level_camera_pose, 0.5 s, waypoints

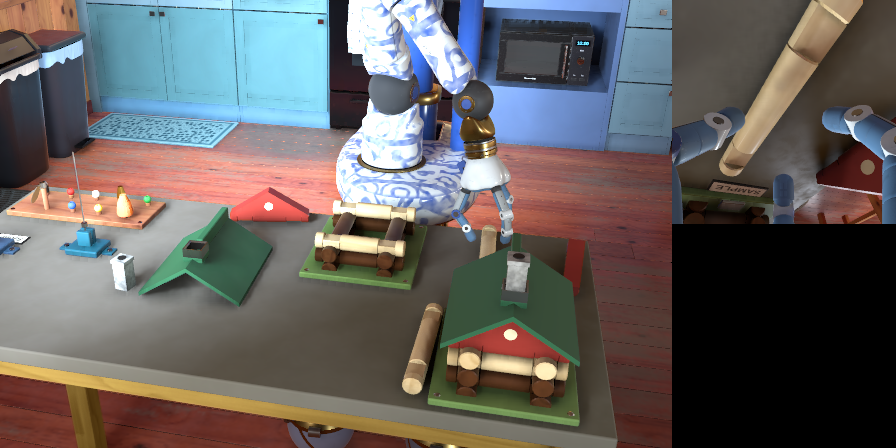R 300 646 1279, 20 96 -20, 95 -24 -19, 67, tips 0 -42 146, 36 20 147, -36 21 146. Base. Camera 710, 0 44 90, 100 0 0
R575661570520596480595476481067t500500500i500500500m500500500 B500500500

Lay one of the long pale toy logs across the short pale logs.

R575670570519596479595477481057t500506500i494497500m506498500 B500499500
